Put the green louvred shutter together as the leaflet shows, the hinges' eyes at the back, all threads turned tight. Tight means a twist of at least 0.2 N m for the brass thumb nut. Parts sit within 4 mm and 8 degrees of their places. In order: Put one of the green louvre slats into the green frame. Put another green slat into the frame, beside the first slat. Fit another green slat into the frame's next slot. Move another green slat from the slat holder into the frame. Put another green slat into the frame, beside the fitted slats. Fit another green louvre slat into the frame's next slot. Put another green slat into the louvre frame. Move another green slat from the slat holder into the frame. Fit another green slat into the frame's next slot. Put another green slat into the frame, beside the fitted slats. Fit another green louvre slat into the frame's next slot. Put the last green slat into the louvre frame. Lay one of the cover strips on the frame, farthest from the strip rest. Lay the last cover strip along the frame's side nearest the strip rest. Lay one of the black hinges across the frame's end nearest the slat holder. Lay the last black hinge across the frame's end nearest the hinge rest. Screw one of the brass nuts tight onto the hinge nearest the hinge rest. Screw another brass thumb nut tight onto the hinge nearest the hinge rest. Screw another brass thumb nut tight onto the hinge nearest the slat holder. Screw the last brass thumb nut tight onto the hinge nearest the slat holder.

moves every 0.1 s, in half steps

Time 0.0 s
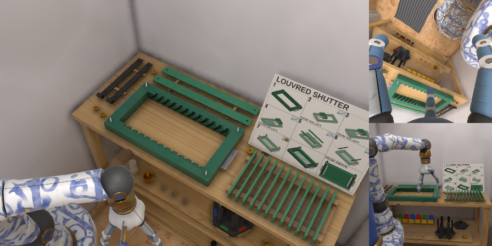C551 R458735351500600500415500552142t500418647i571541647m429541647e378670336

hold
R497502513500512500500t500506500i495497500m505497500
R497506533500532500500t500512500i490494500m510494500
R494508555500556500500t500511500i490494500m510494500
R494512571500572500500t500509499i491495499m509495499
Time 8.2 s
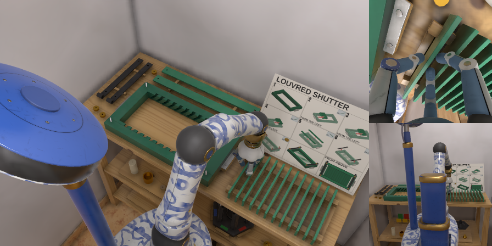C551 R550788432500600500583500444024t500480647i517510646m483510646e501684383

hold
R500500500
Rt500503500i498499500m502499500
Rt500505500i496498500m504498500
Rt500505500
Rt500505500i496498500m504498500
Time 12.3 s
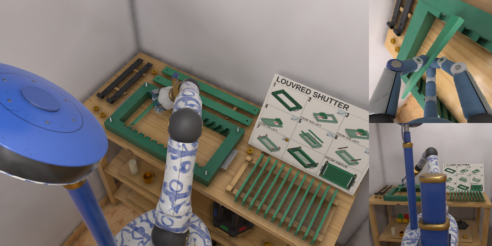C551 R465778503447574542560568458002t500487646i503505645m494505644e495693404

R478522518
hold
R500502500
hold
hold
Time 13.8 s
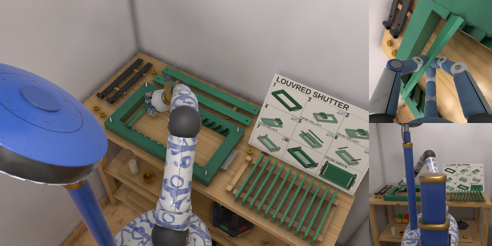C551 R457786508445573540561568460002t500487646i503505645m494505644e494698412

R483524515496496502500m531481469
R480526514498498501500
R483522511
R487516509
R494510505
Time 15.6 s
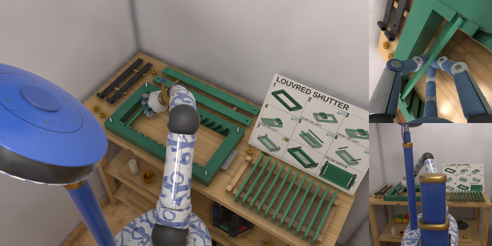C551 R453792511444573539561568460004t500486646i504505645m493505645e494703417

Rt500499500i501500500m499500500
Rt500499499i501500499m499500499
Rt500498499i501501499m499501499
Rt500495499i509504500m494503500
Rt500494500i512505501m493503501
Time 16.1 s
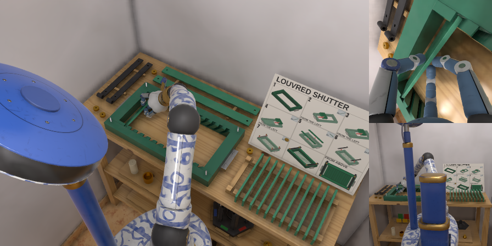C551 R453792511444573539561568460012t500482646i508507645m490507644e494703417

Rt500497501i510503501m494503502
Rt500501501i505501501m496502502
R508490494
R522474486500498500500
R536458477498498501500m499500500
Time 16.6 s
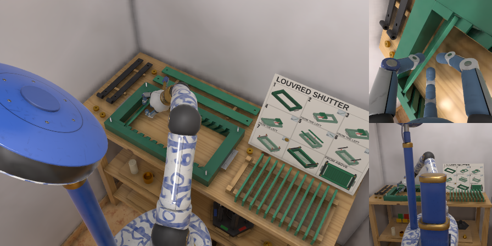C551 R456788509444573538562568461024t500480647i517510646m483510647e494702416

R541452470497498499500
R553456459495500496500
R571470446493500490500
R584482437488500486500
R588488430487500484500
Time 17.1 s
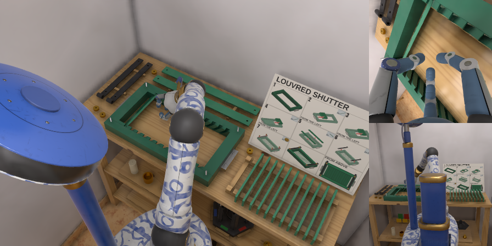C551 R474780495449579534566561456024t500480647i517510646m483510647e496693404

R590490429487500484500
R589490428486500482500
R590490429486498482500
R587490428486498482500
R590492429486500482500
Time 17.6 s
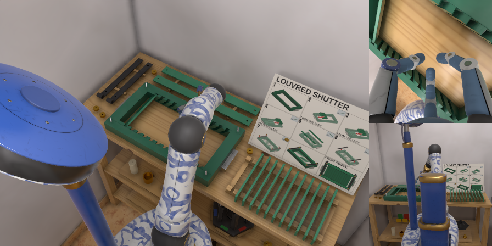C551 R497778476462589526574546451024t500480647i517510646m483510647e496686392

R590492429486500482500
R591492428486500482500
R589490428486500482500
R589490428486500482500
R590492429488500481500
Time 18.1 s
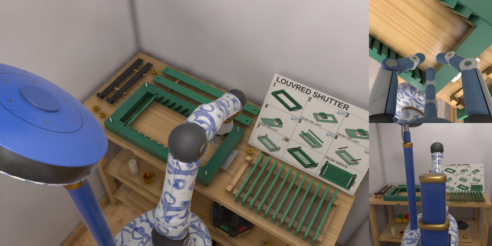C551 R521776457476596516579529446024t500480647i517510646m483510647e496683384

R590492429486500482500
R590492429486500480500
R590492429486500480500
R590492429488500481500
R588498430488500481500
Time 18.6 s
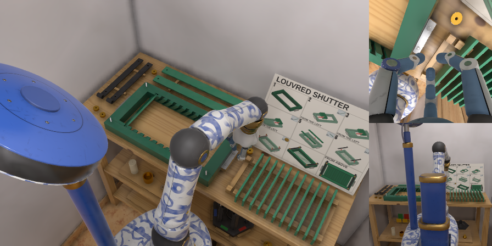C551 R545774438492599506582510444024t500480647i517510646m483510647e497682379

R583508435487500484500
R566526448489500488500
R538542469493500490500
R515540486
R504522495
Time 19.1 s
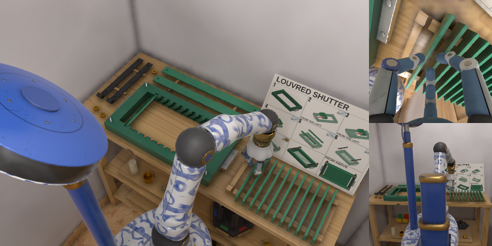C551 R556781428500600500582500443024t500480647i517510646m483510647e501683380

hold
hold
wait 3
R499498503
hold
hold
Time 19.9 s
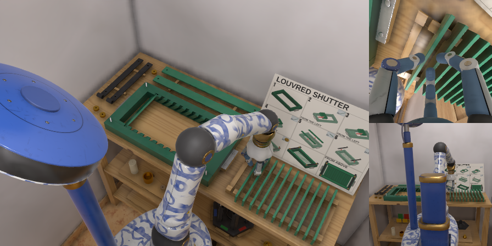C551 R556781428500600500582500443024t500480647i517510646m483510647e501683381

hold
R500512500
R497526499
R498532501
R500528500
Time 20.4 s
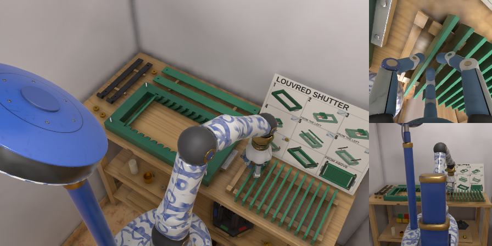C551 R556786428500600500582500443024t500480647i517510646m483510647e502684382

R500516500
hold
R499500498
hold
Rt500503500i498499500m502499500
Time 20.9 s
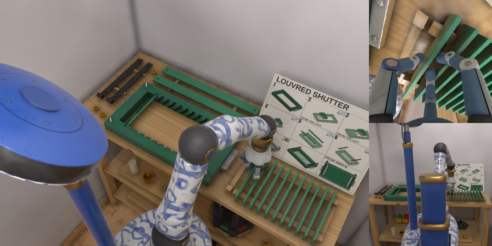C551 R556788428500600500582500443024t500480647i517510646m483510646e503684383

Rt500505500i496498500m504498500
Rt500505500
Rt500505500i496498500m504498500
Rt500505500i496498500m504497500
Rt500500499i496497500m504497500
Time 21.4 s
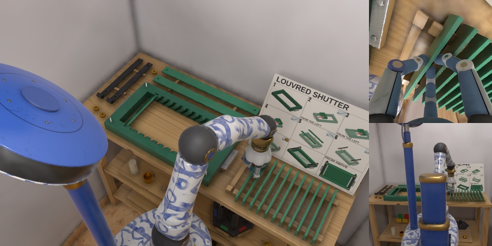C551 R556788428500600500582500443013t500487647i512508647m488508647e503684383

Rt500499500i501500500m505497500
Rm505496499
Rm505496500
Rt500501499m505496499
Rt500508496i493496496m508495495
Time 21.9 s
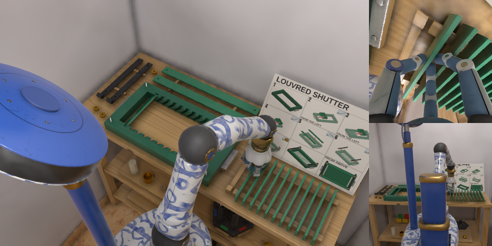C551 R556788428500600500582500443011t500484647i513508647m493505648e503684383

Rt500520489i477487485m522486482
Rt500530481i467481472m531480468
Rt500532478i468481469m531478465
R500494500i469481470m532479465
R500472500500498500500
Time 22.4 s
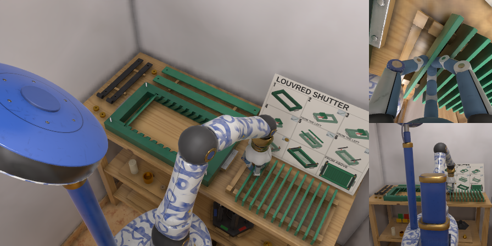C551 R556788428500600500582500443002t500488646i506505643m497505645e502684383

R501446502
R494424505501500502500
R481418516503500505500
R456438536507500510500
R433464554512500514500
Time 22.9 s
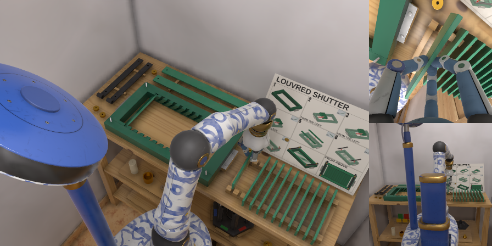C551 R550770434496600504583506444002t500488646i507505643m497505645e497681377

R421488565514500518500
R414500569514500518500
R413506572514502520500
R413506572514502520500
R415508571514500520500
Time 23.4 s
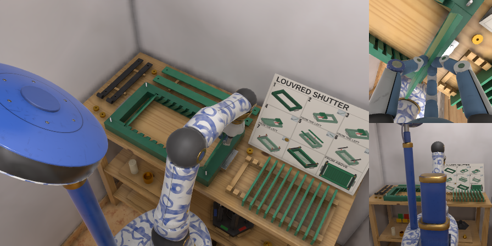C551 R527770453480597516580525446002t500488646i507505643m497505645e495681379

R412508570514500520500
R412508570515500521500
R413508572517502520500
R413508572516502519500
R410508571516500519500
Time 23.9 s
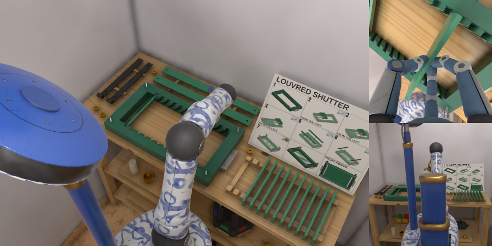C551 R503771472465589528574545450002t500488646i507505643m497505645e495683385

R413508572516500519500
R415508571516502519500
R413508572516502519500
R412508570516500519500
R419518566514500518500
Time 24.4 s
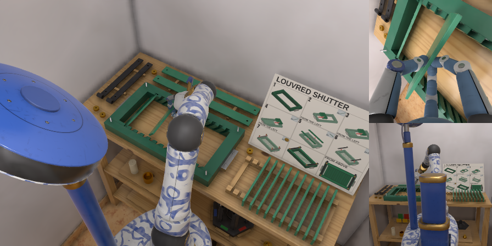C551 R480773491451578539565563458002t500488646i507505643m497505645e495687394

R429528559512502514500
R445534546
R460534532505502504500
R480522517
hold
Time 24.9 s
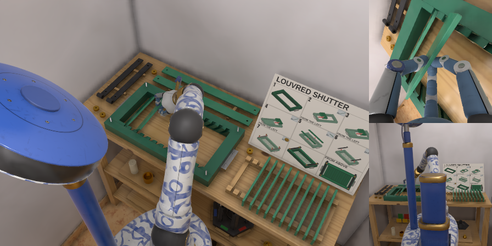C551 R469780500447573543562568460002t500488646i507505643m497505645e495692404

R500502500
hold
hold
hold
R496502500497506504500
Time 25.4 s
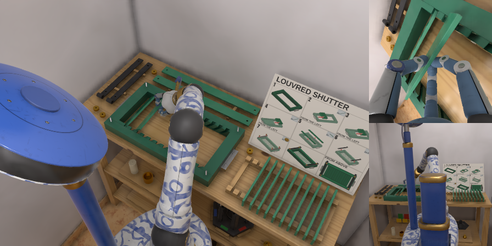C551 R469780500447573543561568460002t500488646i507505643m497505645e496692404

R492506502494510505500
R488510504
R489512505
R488512504499500503500
R487512502
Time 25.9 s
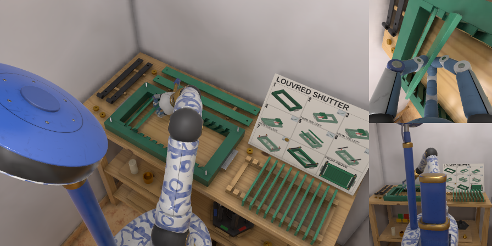C551 R466783501446573543557569455002t500488646i507505643m497505645e495693406

R487512502498498501500
R489512505
R489516510496496502500
R488520513496496502500
R485524514497496504500
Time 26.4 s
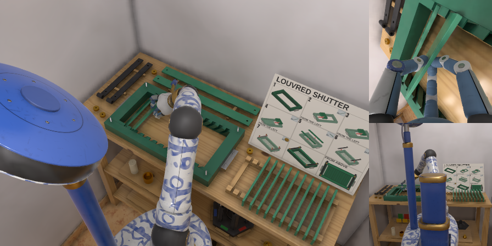C551 R463787504445573540558568455002t500488646i507505643m497505645e495697410

R482524514
R484522513
R487518509500500500500
R491510505
hold
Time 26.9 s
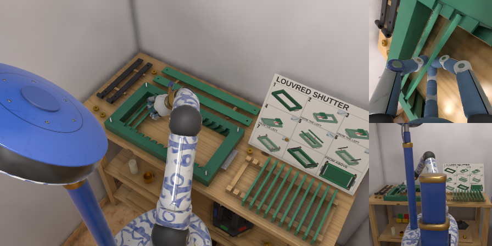C551 R459792506443573539557569455002t500488646i507505643m497505645e495701414

hold
hold
Rt500516491i483489487m518487485
Rt500499500i499500500m501500500
Ri501500500m499500500
Rt500499500i501501500m499501500
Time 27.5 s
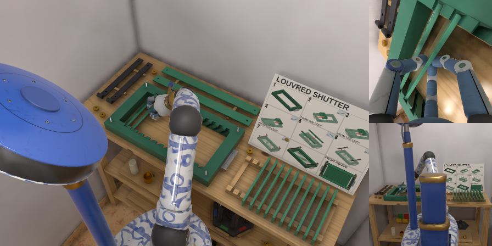C551 R459792506443573539557569455007t500485646i509506644m495507646e495701414

Rt500499499i501501499m499501499
Rt500498499i501501499m499501499
Rt500495500i505502501m491503500
Rt500495500i506502502m490503501
Rt500497500i506502502m491502501
Rt500500501i504501502m495501501
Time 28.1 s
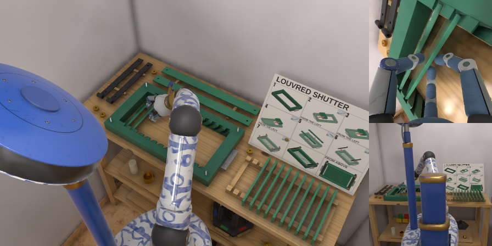C551 R459792506443573539557569455021t500479646i514509645m486510646e495701414

R509490495
R522472486
R536458477497498499500m499500500
R541452470
R554458461495498496500
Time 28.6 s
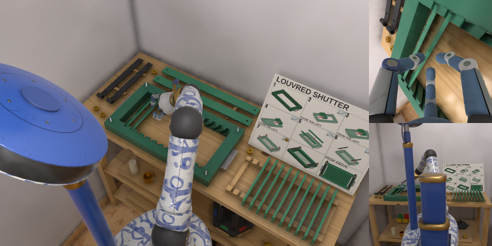C551 R466785502444573538558568455023t500480647i517510647m483510646e496696409

R571470446493498490500
R582482436490498485500
R586488431487498484500
R588490430487498484500
R590490429488498481500
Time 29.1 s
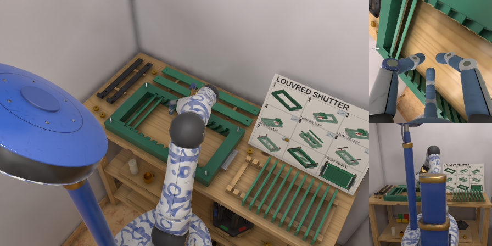C551 R484780487451581532565559451023t500480647i517509647m483510646e497689397

R590490429488498481500
R590492429486498482500
R590492429486498482500
R590490429486498482500
R588490430488498481500
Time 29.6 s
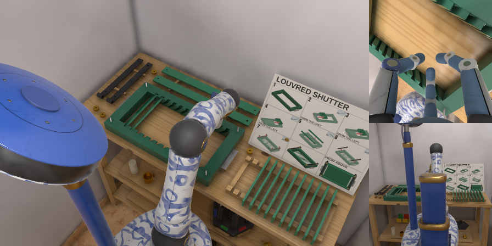C551 R510777466466591523574541446023t500480647i517509647m483510646e497684387

R590492429487498480500
R590492429486498480500
R590492429486498482500
R588492430488498481500
R590490429488498481500
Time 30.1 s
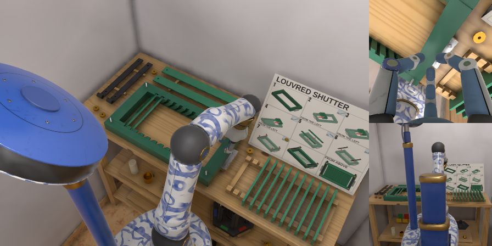C551 R534775447481597513580523444023t500480647i517509647m483510646e498682381

R590490429486498482500
R590492429486498482500
R586498431488498481500
R582510436488498481500
R564526449490500485500
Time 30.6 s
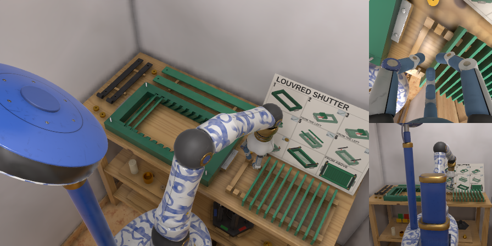C551 R557774429496600503583505444023t500480647i517509647m483510646e500682379

R538542469493500490500
R518540486
hold
R502506499
hold
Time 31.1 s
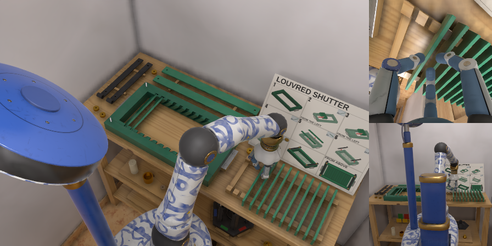C551 R562781424500600500583500444023t500480647i517509647m483510646e503684381

hold
R500512500
R500524500
R500530500
R499528498
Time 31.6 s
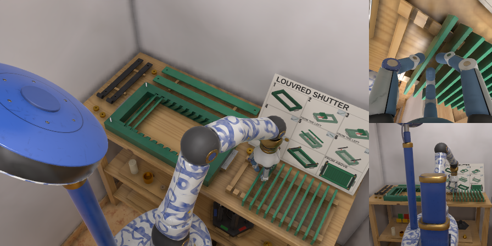C551 R562786424500600500583500444023t500480647i517509647m483510646e504684383

R499518498
R500506500
hold
hold
Rt500506499i496498500m504498500
hold
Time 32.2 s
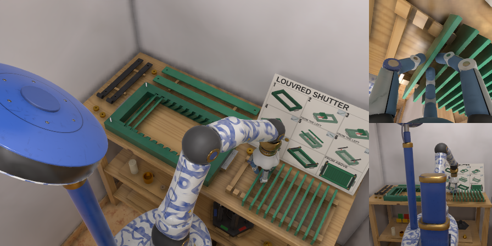C551 R562788424500600500583500444019t500483647i515509647m485509646e505685383

Rt500505500i495498500m504498500
Rt500504500i495497500m504498500
Rt500499500i495497500m504498500
Ri495496500m499500500
Ri495496499
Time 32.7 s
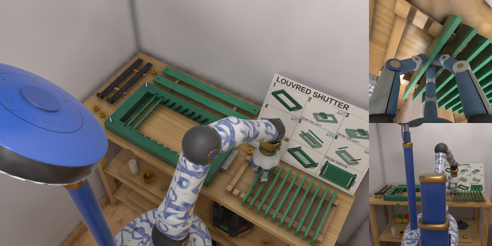C551 R562788424500600500583500444011t500484647i510506647m489507647e505685383

Ri494496499
Rt500507497i492494495m508495496
Rt500520490i478486483m524486485
Rt500530481i469480468m534481471
Rt500531478i468479464m532481468
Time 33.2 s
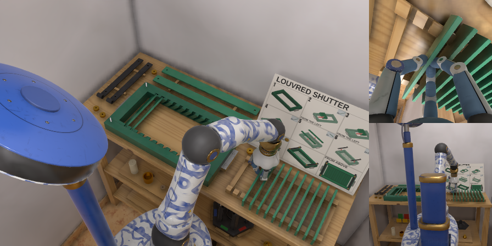C551 R562788424500600500583500444002t500487646i504504645m494504644e505685383

R500484500t500531478i467479464m531481469
R500458500
R497434504t500530479
R489418510502500504500
R470426524505500506500
